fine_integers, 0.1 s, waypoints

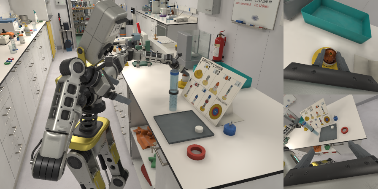R 254 -208 365, 50 62 -61, 63 -74 -24, 110. L 427 713 101, 59 50 -64, 65 -76 0, 36. Base. Camera 527 -918 726, -24 86 -45, 97 25 -2
25380,-20835,36549,-23401,-7067,-9922,11000,42710,71291,10054,-24502,-8953,-11434,3572,0,0,0

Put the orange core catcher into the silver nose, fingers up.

25374,-20772,36560,-23402,-7067,-9920,11000,42698,71283,10040,-24578,-8817,-11436,5372,1,-1,-1
